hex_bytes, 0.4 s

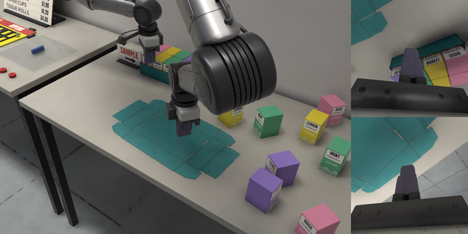R 29 591 696, 0 100 0, 30 0 -95, 0. L -88 578 1080, 0 100 0, -30 0 95, 0. Base. Camera 715, 1 62 79, 100 -1 0

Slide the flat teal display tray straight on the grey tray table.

800800800800800800FFF800800800800800800FF296E5AFAEE
